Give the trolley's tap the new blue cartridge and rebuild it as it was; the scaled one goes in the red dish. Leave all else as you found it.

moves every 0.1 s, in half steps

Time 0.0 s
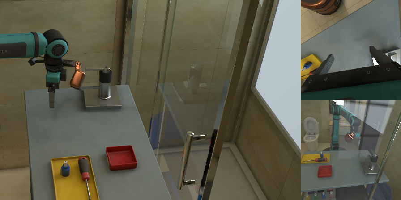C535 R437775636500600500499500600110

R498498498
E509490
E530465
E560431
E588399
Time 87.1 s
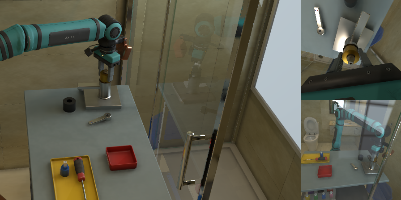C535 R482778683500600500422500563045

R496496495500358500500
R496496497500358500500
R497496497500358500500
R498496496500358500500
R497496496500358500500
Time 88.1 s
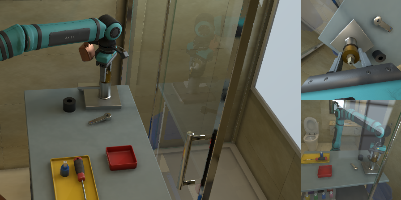C535 R482778683500600500477500403045

hold
hold
hold
hold
hold
R498498498500500500500
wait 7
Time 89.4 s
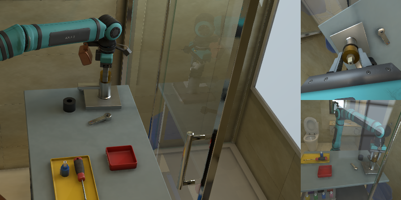C535 R482778683500600500502500400045

R498496498500500500511
hold
hold
hold
R498498498500508500500
R498498498500544498500
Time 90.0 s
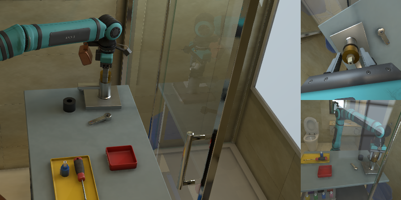C535 R482778683500600500502500400056

R498498498500584498500
R498496498500618500500
R497496496500634500500
R499498496500640500500
R498498497500640500500
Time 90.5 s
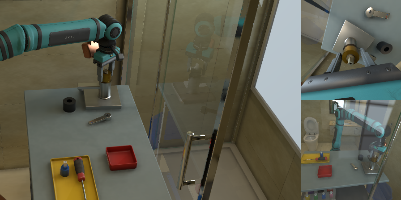C535 R482778683500600500432500427056

R499498499501640499500
R498496499501640498500
R498496499500642500500
R497496497500642500500
R498498498500642500500
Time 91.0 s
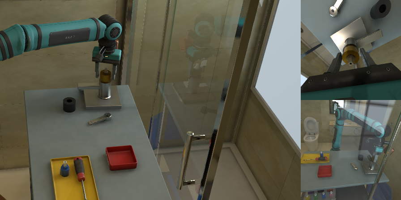C535 R482778683500600500402500519056

R498498498500642500500
R497496499500640500500
R499496498500640500500
R499496499499640499500
R498498499499642497500
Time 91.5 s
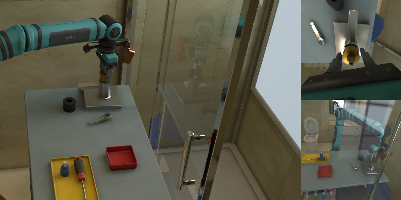C535 R482778683499600500464500593056

R496498499501642498500
R496496497500642500500
R498496496500640500500
R500498498500640500500
R499498498500640500500
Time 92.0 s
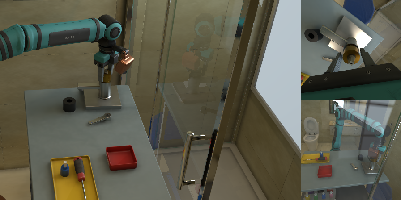C535 R482778683500600500560500580056

R497498500500642500500
R497496497500642500500
R498496499500640500500
R499496497500608500500
R498498498500566500460
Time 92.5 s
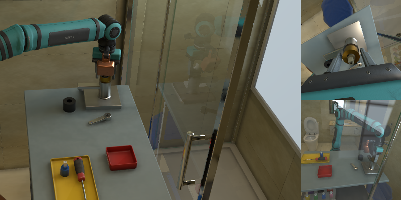C535 R482778683501600500600499495056

R498498498500526502460
R498498498500508500460
R498496498500500500490
R498496498500498500490
R498496498500468500490
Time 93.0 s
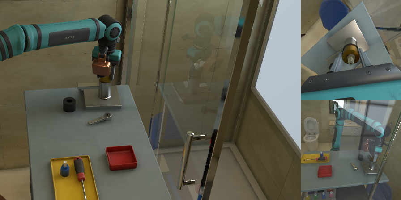C535 R482778683500600500599500483045

R498496498500424500500
R498496498500386500500
R498496498500366500500
R496496497500360500500
R496496499500358500500
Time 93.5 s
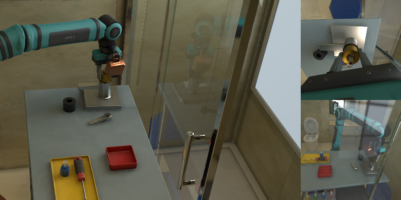C535 R482778683500600500585500553045

R497496498500358500500
R496496499500358500500
R496496498500358500500
R497496497500358500500
R495496497500360500500
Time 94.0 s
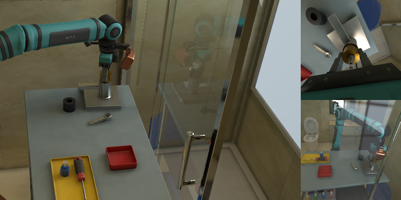C535 R483778683500600500500500600045

R496496498500360500500
R496496497500360500500
R495496496500358500500
R495496497500358500500
R496496496500358500500
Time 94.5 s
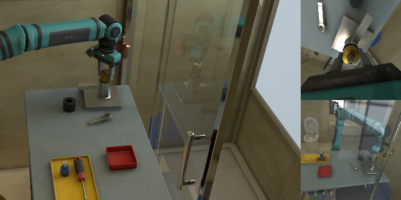C535 R482778683500600500415500553045

R495496496500358500500
R497496497500358500500
R497496496500358500500
R496496496500360500500
R497496495500360500500
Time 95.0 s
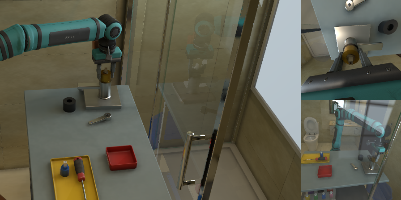C535 R482778683500600500410500456045

R497496496500360500500
R498496496500358500500
R497496497500358500500
R498496497500382500500
R499496496500426500500
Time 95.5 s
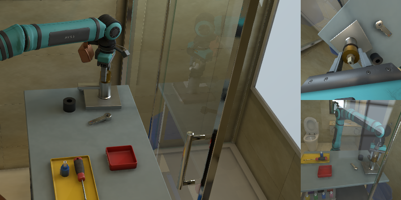C535 R482777683500600500488500401045

hold
hold
hold
hold
R498498498500500500511
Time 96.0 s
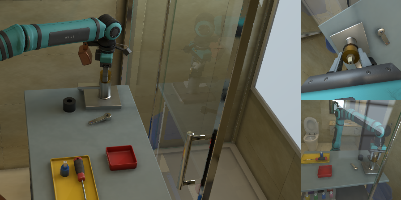C535 R482777683500600500503500400045

hold
hold
R498496498
R498496498500508500500
R498496498500546500500
R498498498500590500500
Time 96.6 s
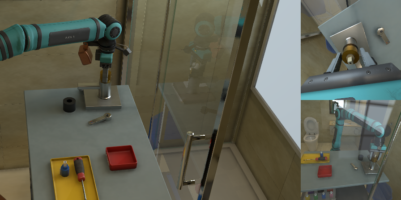C535 R482777683500600500496500400056

R498498498500622500500
R498496498500636500500
R497496499500640500500
R499496498502642499500
R499498499501642499500
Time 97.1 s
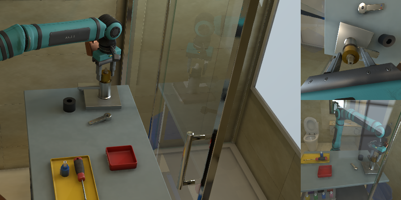C535 R482777683500600500418500443056

R498498496501642498500
R497496497500640500500
R498496498500640500500
R498496498500640500500
R498498498500642500500
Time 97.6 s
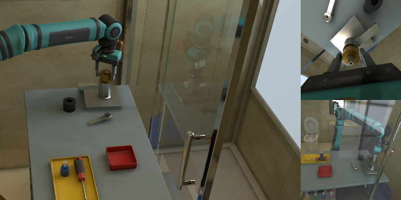C535 R482777683500600500408500540056

R497498499500642500500
R499498498500642500500
R499496499500640500500
R498496499500640500500
R496496499499640497500
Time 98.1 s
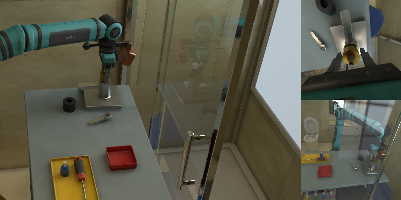C535 R482777683499600500485499599056

R498496498498642498500
R498498498500642500500
R499498498500642500500
R499498498500642500500
R499496498500640500500
